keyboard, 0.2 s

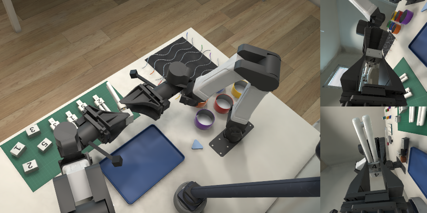R -16 784 498, -74 -1 -67, 2 100 -4, 31. L -4 781 441, 68 1 74, 4 100 -5, 39. Camera 965, 11 84 53, 99 -12 0

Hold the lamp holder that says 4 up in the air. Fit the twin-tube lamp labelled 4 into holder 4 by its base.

R> a1 s1 x10 L> a2 s1 x10
